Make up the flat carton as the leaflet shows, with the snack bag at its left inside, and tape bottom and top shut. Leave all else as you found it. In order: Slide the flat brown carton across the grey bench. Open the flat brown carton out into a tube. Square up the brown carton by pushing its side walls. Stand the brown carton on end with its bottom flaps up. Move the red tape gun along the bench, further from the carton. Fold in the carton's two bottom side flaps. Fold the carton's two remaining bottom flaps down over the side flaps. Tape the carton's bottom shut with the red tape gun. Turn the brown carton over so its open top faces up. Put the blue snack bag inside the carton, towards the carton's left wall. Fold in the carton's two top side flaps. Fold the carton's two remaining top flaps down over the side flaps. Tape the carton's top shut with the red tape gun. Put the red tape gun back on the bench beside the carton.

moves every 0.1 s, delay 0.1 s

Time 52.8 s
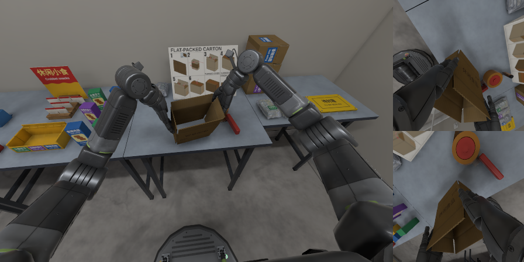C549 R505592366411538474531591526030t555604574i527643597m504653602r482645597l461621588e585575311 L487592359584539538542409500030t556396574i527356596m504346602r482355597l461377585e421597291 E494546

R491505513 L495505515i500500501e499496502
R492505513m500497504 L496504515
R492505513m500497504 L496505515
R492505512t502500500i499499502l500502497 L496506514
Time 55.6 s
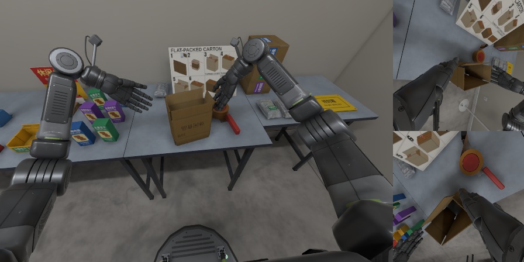C549 R509583374410536477527590536028t555604574i526641601m505653602r483644598l461621587e585571312 L457574356592527473504423436028t556396574i526359600m504347602r482355597l461377585e404587288 E494546

R504483496503500501500 L493496497515523508500e495477508
R504483495503499501500 L493496497516522507500e493477507
R504485495503499502500 L492496496516522507500e494478506
R504485495504500502500 L493496496515523508500e497478506
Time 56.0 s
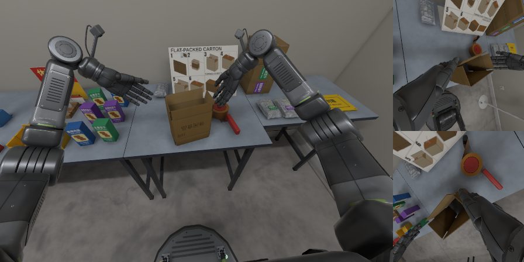C549 R511576372409536478525588540028t555604574i526641601m505653602r483644598l461621587e588570312 L453574354577544453488438422028t556396574i526359600m504347602r482355597l461377585e402578291 E494546

R504484496504500502500 L493496496515523508500e498478506
R504484495504500502500 L494496496516523508500e498479505
R505484495504499502500 L494496495516522508500e497481503
R505485495504499502500 L494496495516522508500e499483504
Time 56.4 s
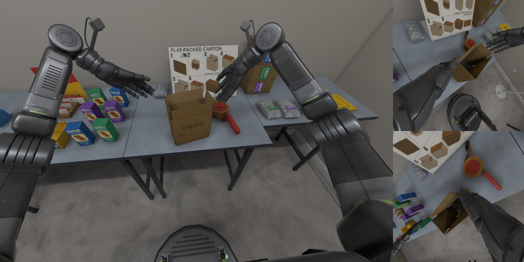C549 R512570371408534480523587545028t555604574i526641601m505653602r483644598l461622587e590569310 L450573353554563443468453418028t556396574i526359600m504347602r482355597l461377585e401570293 E494546

R504484495504499502500 L494497495515522507500e497482502
R504484494504500503500 L494497495515523508500e498483502
R504484494504500503500 L493496494515523508500e498486501
R504485494504499503500l499503496e508496497 L494497493515523508500e497488500
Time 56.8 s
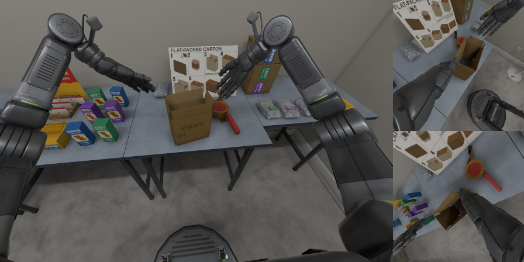C549 R514564369407532482519585549028t555604574i526641600m505653602r483644598l461622587e593568309 L446573351528579445447465423028t556396574i526359600m504347602r482355597l461377585e400563294 E494546

R504484494504499503500 L494497493515523507500e494487498
R505484494505499503500l500502498 L493497493515523507500
R504485494505499503500l500501498 L493497493516522507500
R504485494504499503500l500502498 L494497493516523508500
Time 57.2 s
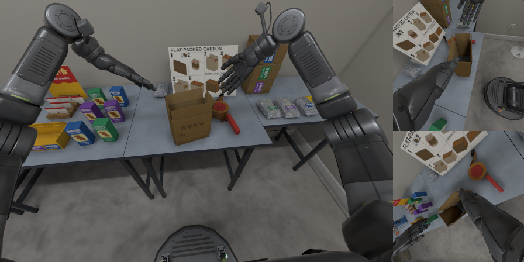C549 R516558367406529482515582555028t555604574i526641600m505653602r483644598l460623585e596567308 L442573349503591459427474437028t556396574i526359600m504347602r482355597l461377585e397560292 E494546

R504485494504500503500l500500499 L493497493515522508500e491492494
R505485494505500503500l500499501 L493498492515523508500e488490492
R505485494505499503500 L493498491515523507500e488494491
R504486494504499503500 L493498492514521507500
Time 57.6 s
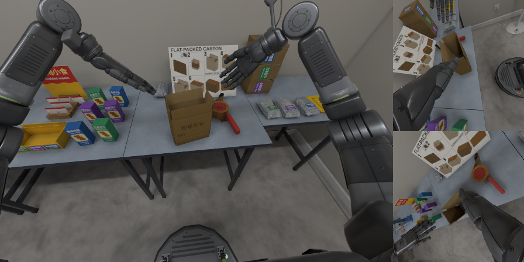C549 R518552365405527483512579560028t555604574i526641600m505653602r483644598l460623585e599566306 L439573347483597481413476457028t556396574i526359600m504347602r482355597l461377585e393557289 E494546

R502490496 L495498495509514504500
hold
hold
R500499499
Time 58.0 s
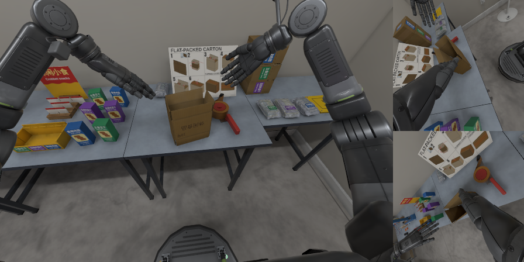C549 R518550365405525483510578562028t555604574i526641600m505653602r483644598l460623585e599566306 L437573347477597492409476466028t556396574i526359600m504347602r482355597l461377585e392557288 E494546

hold
hold
L500499498
R499498498 L499499498
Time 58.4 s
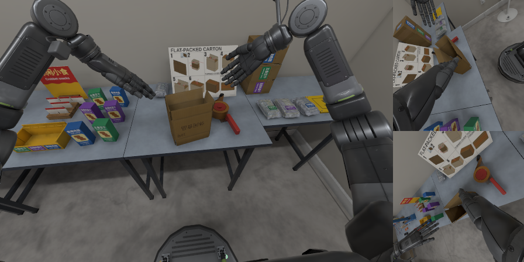C549 R518550365405525483510578562028t555604574i526641600m505653602r483644598l460623585e599566306 L437572347478597491409476466028t556396574i526359600m504347602r482355597l461377585e392557288 E494546

L499499498
hold
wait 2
Rt504498501i500502497m499500501
Rt524479509i499499500m499497503
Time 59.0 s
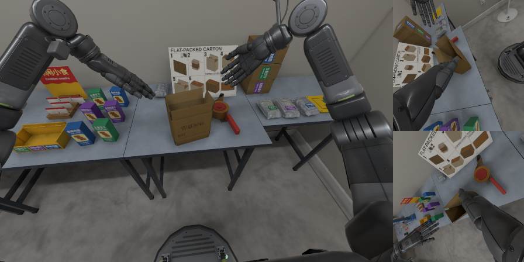C549 R518550364405525483510578562028t555604574i526641600m505653602r483644598l460623585e599566306 L437572347478597491409476466028t556396574i526359600m504347602r482355597l461377585e391557288 E494546

Rt530447526i497497502m499491506r502496503l502500500
Rt509415537i496491505m500486505r503491505l505501499
Rt465399532i496493503m500482503r504491504l508501499
Rt435411510i498495501m500488500r503492503l507501500
